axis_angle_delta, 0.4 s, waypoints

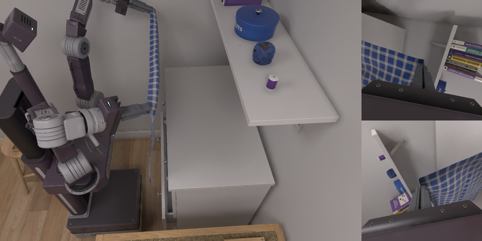R 382 -216 1295, 78 53 -34, -40 -1 -92, 2. L 383 391 1293, 92 -3 -38, 38 0 92, 2. Camera 454 -729 1842, 4 64 -76, 100 -6 0

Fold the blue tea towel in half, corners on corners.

right position: 9.5 -0.1 -0.2; rotation: -0.19 0.14 -0.97 1.5; gripper: 0.0
left position: 9.5 0.1 -0.2; rotation: 0.23 0.50 0.83 1.3; gripper: 0.0
